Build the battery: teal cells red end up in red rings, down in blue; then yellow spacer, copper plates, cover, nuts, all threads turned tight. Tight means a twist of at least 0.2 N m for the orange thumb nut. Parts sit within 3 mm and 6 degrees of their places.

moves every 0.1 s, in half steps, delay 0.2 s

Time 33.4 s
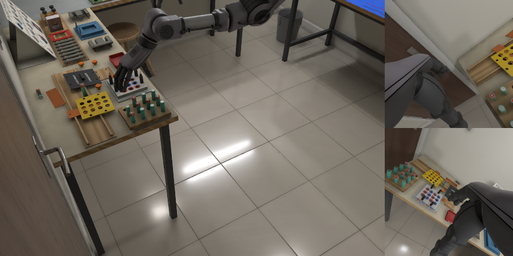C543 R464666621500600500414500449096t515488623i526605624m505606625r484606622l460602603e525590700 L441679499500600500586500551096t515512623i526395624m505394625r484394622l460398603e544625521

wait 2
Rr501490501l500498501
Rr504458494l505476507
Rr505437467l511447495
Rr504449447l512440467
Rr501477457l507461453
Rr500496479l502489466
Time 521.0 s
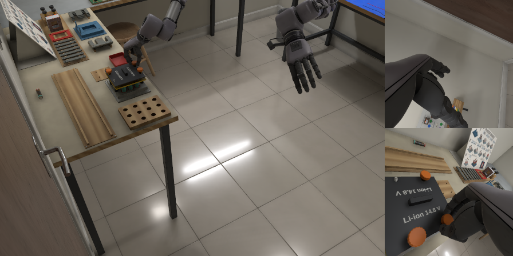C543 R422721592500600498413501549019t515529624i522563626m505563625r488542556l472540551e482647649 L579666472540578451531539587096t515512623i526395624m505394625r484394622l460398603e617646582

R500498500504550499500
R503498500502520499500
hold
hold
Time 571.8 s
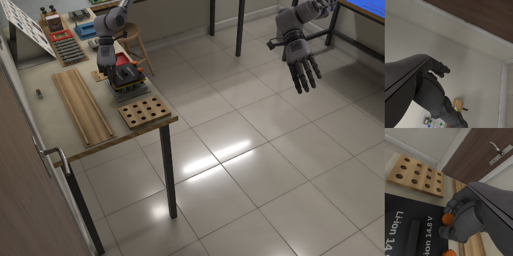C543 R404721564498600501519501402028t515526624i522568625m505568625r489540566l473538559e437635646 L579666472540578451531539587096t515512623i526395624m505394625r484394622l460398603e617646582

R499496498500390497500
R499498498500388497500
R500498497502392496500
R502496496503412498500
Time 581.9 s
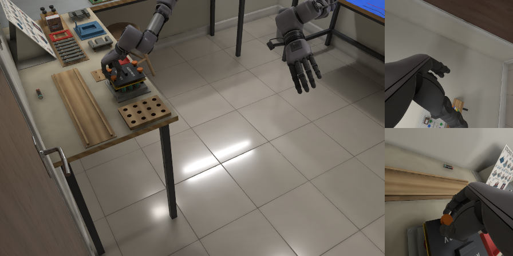C543 R404721563500600499405501531019t515529624i522563626m505562626r488542556l472540551e468650627 L579666472540578451531539587096t515512623i526395624m505394625r484394622l460398603e617646582

R500500497502614499500
R500500497502612499500
R500500497502592499500
R500500497502566499500
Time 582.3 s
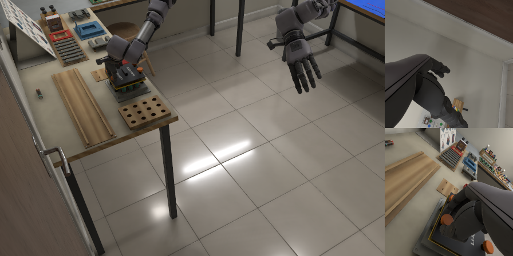C543 R404721563500600499460501592019t515529624i522563626m505562626r488542556l472540551e462648605 L579666472540578451531539587096t515512623i526395624m505394625r484394622l460398603e617646582

R500500497502536499500
hold
hold
Rm500496499r500501499
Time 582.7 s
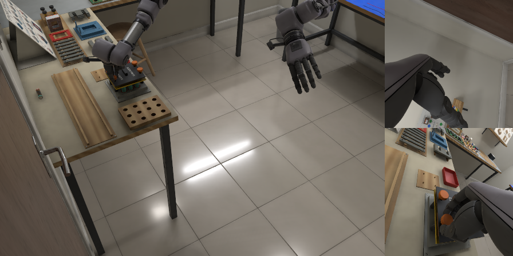C543 R404721563500600500500500600019t515529624i522563626m505562626r488542556l472540551e454643594 L579666472540578451531539587096t515512623i526395624m505394625r484394622l460398603e617646582

R500500497499498498500t501504499i500498499m500498499
R500500497499492498500t500499500i500501500m500499500r500499500
R500500497500474500500m500501500r500499501
R500500497500450500500t500499500
R502502499500420500500t500499500i500500499m500501500
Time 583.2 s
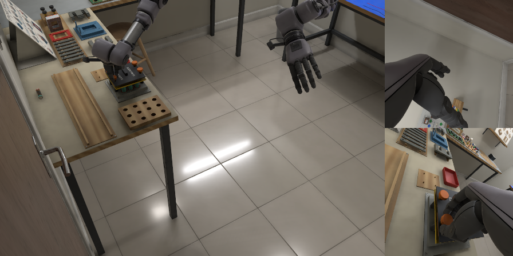C543 R404721563500600500497500600020t515529624i522564626m505563626r488543555l472540551e454643594 L579666472540578451531539587096t515512623i526395624m505394625r484394622l460398603e617646582

R502500499498398501500t500498500i500501500m500501500
R502500499498388501500t500496500i500503500m500503499
R503500500498384501500t500497500m500503499
R501500502498384501500t500499500
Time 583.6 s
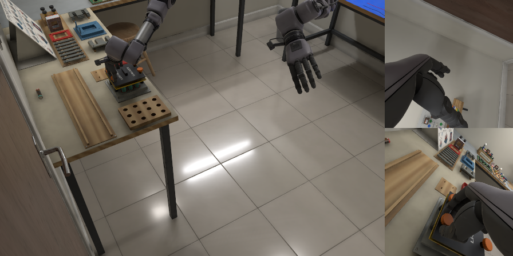C543 R404721563501600500445501583024t515527624i522566626m505566626r488542556l472540551e463648606 L579666472540578451531539587096t515512623i526395624m505394625r484394622l460398603e617646582

R502502503498382501500
R501502502498384501500r500499503l500499503
R501500502498384501500r500499505l501498505
R500500503497392500500r500499505l501498506
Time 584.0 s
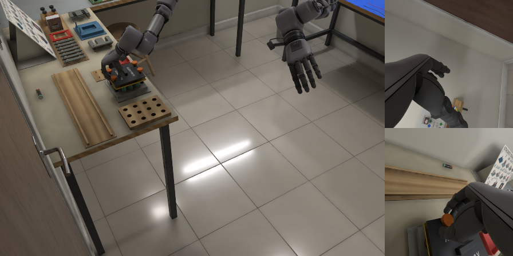C543 R404721563501600501400501499029t515525624i522569626m505568625r488542556l472540551e468649634 L579666472540578451531539587096t515512623i526395624m505394625r484394622l460398603e617646582

R500500503499394498500r500499506l500499505
R498500504499400498500r500499505l500500504
R497498502499410498500
R498498501498414497500
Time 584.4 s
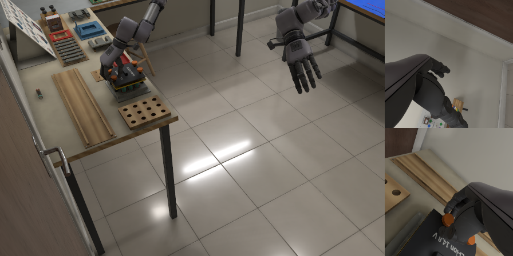C543 R405721563500600501433501426029t515525624i522569626m505568625r489540563l473538557e457643648 L579666472540578451531539587096t515512623i526395624m505394625r484394622l460398603e617646582

R498500501498416497500
R497500502499420498500
R498500501500414497500
R497498500500408497500i500499499
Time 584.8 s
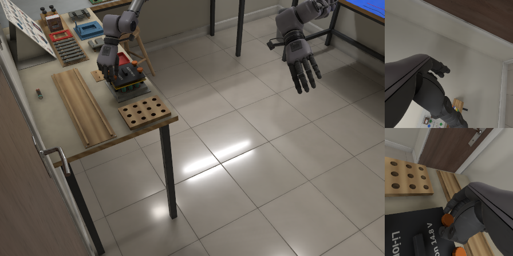C543 R404721563499600500483500401029t515525624i522569626m505568625r489540566l473538559e446638650 L579666472540578451531539587096t515512623i526395624m505394625r484394622l460398603e617646582

R498496497500402497500
R499498498502394496500
R499498498502388496500
R499496498500384497500
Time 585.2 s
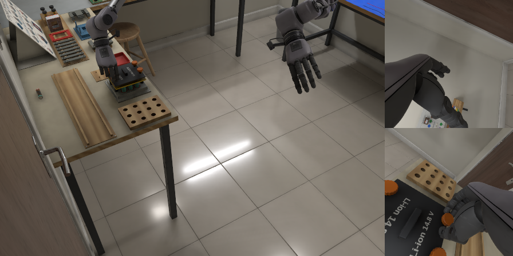C543 R404721564498600500558501419028t515525624i522568625m505568625r489540566l473538559e432634634 L579666472540578451531539587096t515512623i526395624m505394625r484394622l460398603e617646582

R500496497502388496500
R502498499503408498500
R502496496503432498500
R503498500504464499500
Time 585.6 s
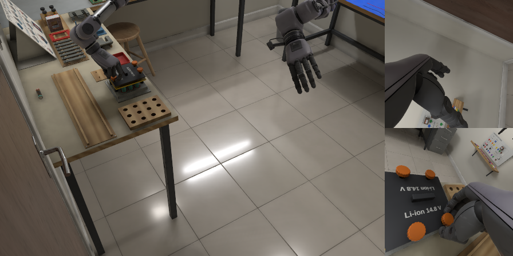C543 R403721564499600499598501480028t515525624i522568625m505568625r489540566l473538559e432636613 L579666472540578451531539587096t515512623i526395624m505394625r484394622l460398603e617646582

R502498499503486498500
hold
hold
R501500502501502502500t500502500m500498500
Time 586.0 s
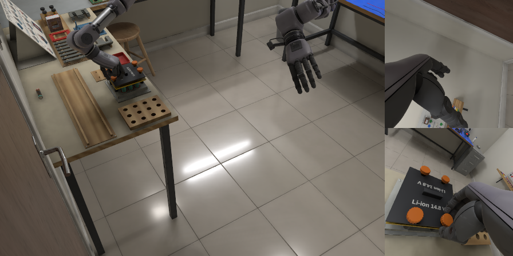C543 R404721563501600499599499513028t515525624i522568625m505568625r489540566l473538559e434635600 L579666472540578451531539587096t515512623i526395624m505394625r484394622l460398603e617646582

R501500502501506502500t500505500i500496500m500495500
R500500503500508500500m500495500
R498498501500514500500t500504500m500495500
R500500500500532500500t500499500i500496500m500499500
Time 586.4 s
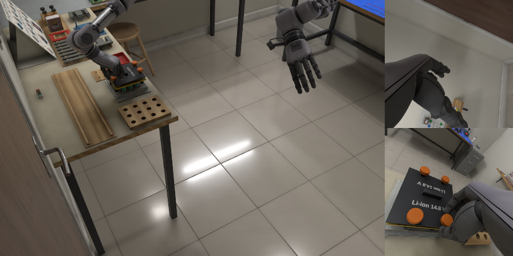C543 R404721563500600500599500511025t515527624i522567625m505566625r489540566l473538559e434635602 L579666472540578451531539587096t515512623i526395624m505394625r484394622l460398603e617646582

R500500500500554500500t501503499i500499500m500498499
R500500503500582500500t501508498i500498499m500496498r500501498l500500498
R500500503498602501500t502510498i500498499r500500497
R501500502497614500500t501509498i500496499m500495498l500500497
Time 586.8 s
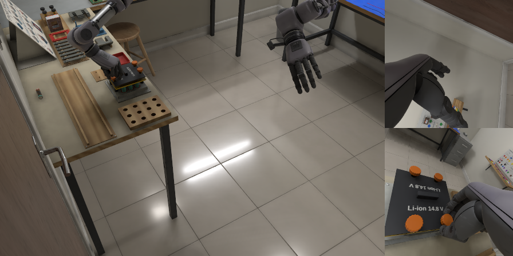C543 R404721563500600501599500487022t514528624i522564625m505564626r489540566l473538559e432636609 L579666471540578451531539587096t515512623i526395624m505394625r484394622l460398603e617646582

R501500502497612500500t501507498r500500497
R503500500497610500500m500494498r500500497l500500498
R501502502497602500500l500500498
R501502502498594501500r500500497l500500498
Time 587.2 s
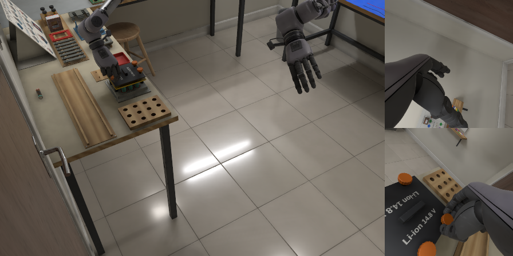C543 R404721564500600501560501420020t515530624i522565625m505564625r489540562l473538556e432634636 L579666472539578451531539587096t515512623i526395624m505394625r484394622l460398603e617646582

R501500502498588501500
R502500499498584501500r500501497l500501498
R502500499498584501500
R502500499500586503500
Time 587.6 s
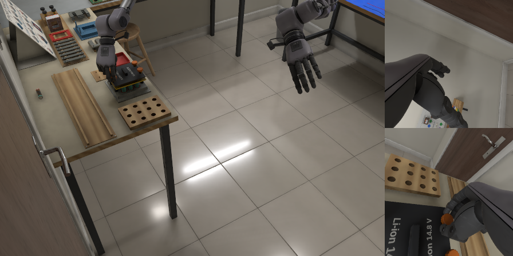C543 R404721563501600501492501400020t515530624i522565625m505564625r489540559l473538554e443636649 L579666471540578451531539587096t515512623i526395624m505394625r484394622l460398603e617646582

R502500499501588502500r500501499l500501498
R502502499501598502500
R500502500501608502500
R500500500501614502500r500501499
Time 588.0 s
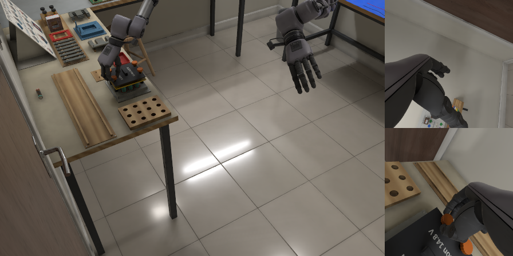C543 R404721563501600500434501425020t515530624i522565625m505564626r488541557l473539552e457643648 L579666472540578451531539587096t515512623i526395624m505394625r484394622l460398603e617646582

R500500500501616502500
R500500500504616502500
R499500498503614500500
R499500498503614500500
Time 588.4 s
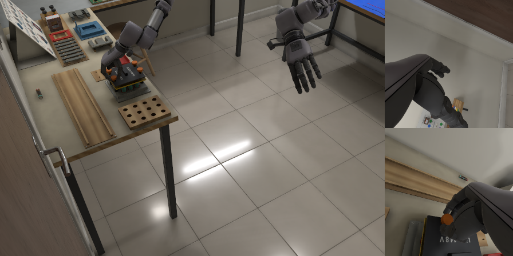C543 R404721563501600499400501499020t515530624i522565625m505564625r488543556l472540551e468650632 L579666472540578451531539587096t515512623i526395624m505394625r484394622l460398603e617646582

R500500500503614500500
R500500500504616499500
R500500500503610498500
R500498500503592498500
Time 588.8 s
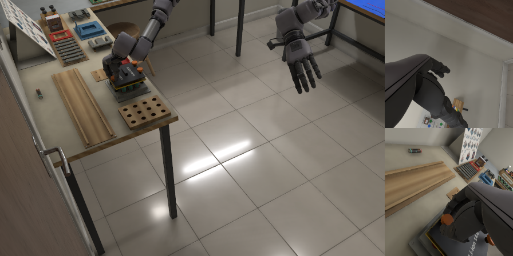C543 R404721563500600498434501575020t515529624i522564625m505563625r488543556l472540551e464649610 L579666472540578451531539587096t515512623i526395624m505394625r484394622l460398603e617646582

R500498500502564499500
R502500499502536499500
hold
hold
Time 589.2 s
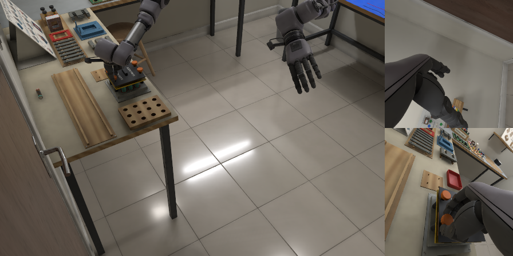C543 R403721563500600499498501600020t515529624i522564625m505563625r488543556l472540551e454643594 L579666472540578451531539587096t515512623i526395624m505394625r484394622l460398603e617646582

R500500500500496500500t500505499i500497499m500497499
R500500500500490500500t500502500i500499500m500499500
R502500499500474500500t500499500i500501500m500501500
R502500499500450500500
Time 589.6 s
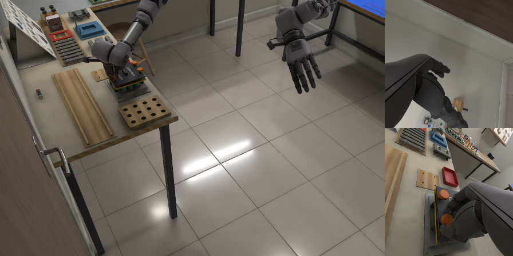C543 R403721563500600500498500600020t515529624i522564625m505564625r488543556l472540551e454643594 L579666472540578451531539587096t515512623i526395624m505394625r484394622l460398603e617646582

R502500499500420500500t500499500i500501500m500501500
R502500499500396500500t500499500i500501500m500501500
R503500500498386501500t500498500i500502500m500502500
R501500502498386501500t500499500
